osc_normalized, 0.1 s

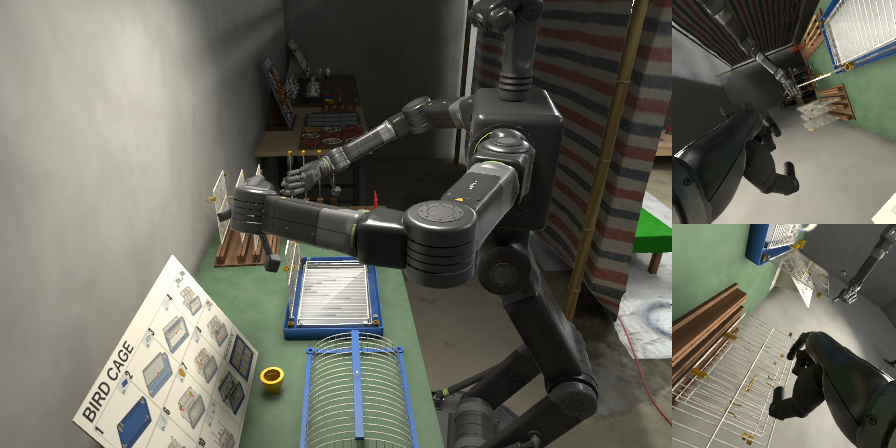R 629 -199 183, 94 31 -17, -31 95 0, 29, tips 16 16 107, 16 78 108, 6 44 74, -10 40 66, -21 40 60. L 519 304 345, 85 -39 -36, 42 91 0, 28, tips 16 -17 106, 16 -77 108, 6 -44 74, -10 -40 66, -21 -39 59. Base. Camera 88 1123 752, 24 -87 -44, -97 -25 -2

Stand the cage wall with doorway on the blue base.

[0.006, 0.006, -0.001, 0.000, 0.000, 0.000, 0.39, 0.000, 0.000, 0.000, 0.000, 0.000, 0.000, 0.000, 0.000, 0.000, 0.000, 0.000, 0.000, 0.000, 0.000, 0.000, 0.001, 0.002, -0.001, 0.000, 0.000, 0.000, 0.41, 0.000, 0.000, 0.000, 0.000, 0.000, 0.000, 0.000, 0.000, 0.000, 0.000, 0.000, 0.000, 0.000, 0.000, 0.000, 0.000, 0.000, 0.000]
